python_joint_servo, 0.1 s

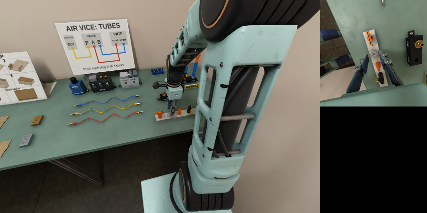R joints 11 14 5 122 -1 44 -95, 415 -40 74, 0 1 -100, 100 -1 0, 38. Torso joints 323. Base. Camera -4 117 598, 65 -15 -75, -23 -97 0
arm.servo_j([0.187, 0.237, 0.085, 2.131, -0.016, 0.774, -1.657])
arm.gripper.move(0.038)
torso.move(0.323)
base.move(0.000, 0.000, 0.000)

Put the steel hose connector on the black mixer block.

arm.servo_j([0.182, 0.278, 0.084, 2.136, -0.022, 0.729, -1.646])
